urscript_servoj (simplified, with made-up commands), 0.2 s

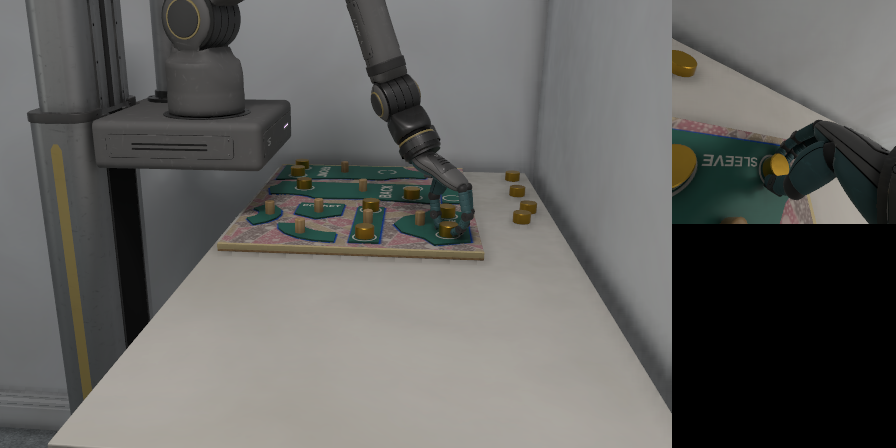R joints 18 44 4 117 49 -23 -28, 477 -140 31, 0 0 -100, 76 -65 0, 24, tips 13 20 104, 18 57 106, 3 57 105. Torso joints 565. Base. Camera 416 -1176 365, -11 95 -31, 99 11 0
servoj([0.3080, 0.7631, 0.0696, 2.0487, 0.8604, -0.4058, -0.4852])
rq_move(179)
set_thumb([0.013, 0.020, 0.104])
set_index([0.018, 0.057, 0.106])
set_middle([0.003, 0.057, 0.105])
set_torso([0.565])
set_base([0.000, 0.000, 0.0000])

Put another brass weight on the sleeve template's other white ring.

servoj([0.3053, 0.7597, 0.0678, 2.0501, 0.8655, -0.4032, -0.4884])
rq_move(174)
set_thumb([0.013, 0.019, 0.104])
set_index([0.018, 0.058, 0.106])
set_middle([0.003, 0.059, 0.105])
set_base([0.000, 0.000, -0.0001])
